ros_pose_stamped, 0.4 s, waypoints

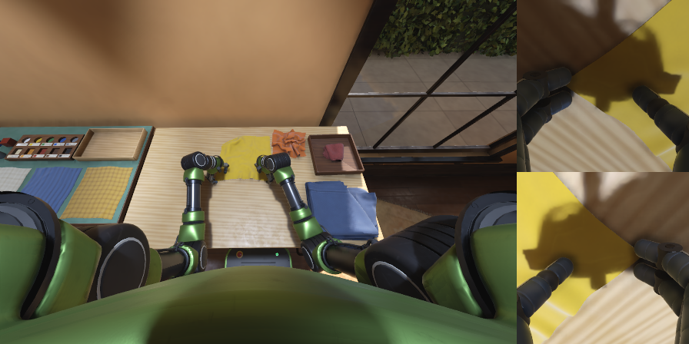R 503 -31 817, 1 1 -100, -73 -68 -1, 53, tips 0 -35 145, 12 35 146, -12 35 146. L 501 202 817, 1 -1 -100, 69 -72 1, 53, tips 0 35 145, 12 -35 146, -12 -35 146. Base. Head 0 62. Camera 95 0 1625, 47 0 -88, 0 -100 0
right_pose: {position: {x: 0.5031, y: -0.0311, z: 0.8168}, orientation: {x: -0.916, y: 0.400, z: -0.004, w: 0.005}}
right_gripper: {position: 0.0534}
right_thumb: {thumb_x: 0.0000, thumb_y: -0.0354, thumb_z: 0.1454}
right_index: {index_x: 0.0115, index_y: 0.0353, index_z: 0.1463}
right_middle: {middle_x: -0.0115, middle_y: 0.0349, middle_z: 0.1462}
left_pose: {position: {x: 0.5013, y: 0.2018, z: 0.8167}, orientation: {x: 0.928, y: 0.373, z: 0.003, w: 0.005}}
left_gripper: {position: 0.0534}
left_thumb: {thumb_x: 0.0000, thumb_y: 0.0353, thumb_z: 0.1453}
left_index: {index_x: 0.0115, index_y: -0.0353, index_z: 0.1462}
left_middle: {middle_x: -0.0115, middle_y: -0.0351, middle_z: 0.1462}
base: {forward: 0.0000, left: 0.0000, turn_left: 0.000}
head: {pan: -0.002, tilt: 1.082}

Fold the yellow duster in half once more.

right_pose: {position: {x: 0.5027, y: -0.0312, z: 0.8134}, orientation: {x: -0.916, y: 0.401, z: -0.004, w: 0.006}}
right_gripper: {position: 0.0025}
right_thumb: {thumb_x: 0.0000, thumb_y: -0.0084, thumb_z: 0.1376}
right_index: {index_x: 0.0115, index_y: 0.0122, index_z: 0.1421}
right_middle: {middle_x: -0.0115, middle_y: 0.0121, middle_z: 0.1420}
left_pose: {position: {x: 0.5013, y: 0.2019, z: 0.8129}, orientation: {x: 0.928, y: 0.372, z: 0.004, w: 0.008}}
left_gripper: {position: 0.0133}
left_thumb: {thumb_x: 0.0000, thumb_y: 0.0153, thumb_z: 0.1417}
left_index: {index_x: 0.0115, index_y: -0.0175, index_z: 0.1442}
left_middle: {middle_x: -0.0115, middle_y: -0.0179, middle_z: 0.1442}
base: {forward: 0.0000, left: 0.0001, turn_left: 0.000}
